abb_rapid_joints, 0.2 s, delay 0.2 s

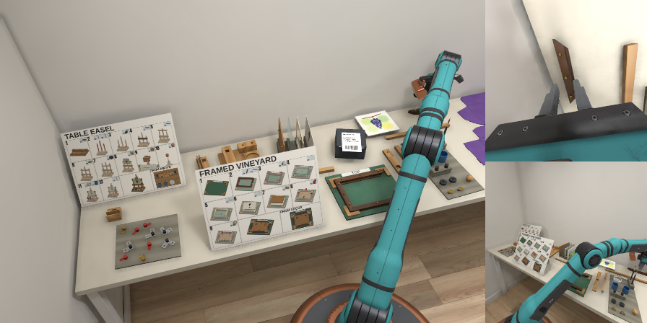R joints 39 39 55 7 77 -130, 853 -605 846, 18 1 -98, -98 0 -18, 28. Base. Camera -475 451 2008, 70 -10 -70, -20 -98 -6
MoveAbsJ [38.9,39.2,55.4,6.9,77.3,-129.9], vmax, fine, tool0;
g_MoveTo 28.0;
Set_base [0.0,0.0,0.0];

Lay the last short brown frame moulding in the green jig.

MoveAbsJ [38.9,40.1,54.9,6.8,76.6,-129.9], vmax, fine, tool0;
